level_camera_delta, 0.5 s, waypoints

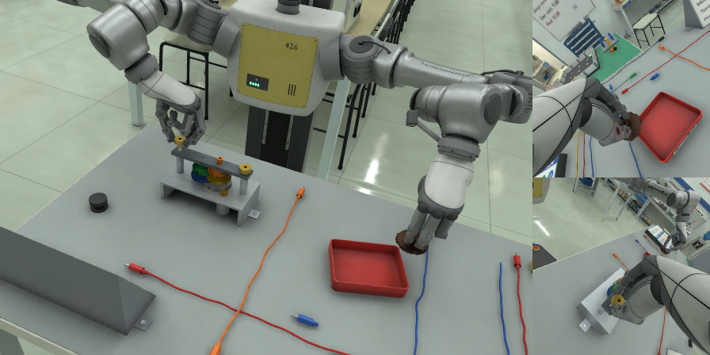R -125 507 767, -1 100 0, 100 1 -9, 17, tips 16 34 134, 25 67 136, 7 67 135, -11 47 60. L 320 519 547, 0 100 0, 36 0 93, 9, tips 16 -36 134, 26 -63 136, 7 -61 136, -11 -46 63. Camera 648, 7 61 79, 99 -11 0

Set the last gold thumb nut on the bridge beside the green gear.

R501509501501417500485t500511497i499492498m500496498r500500500 L500501500500500500491t500494498i499505499m500502499r500500500
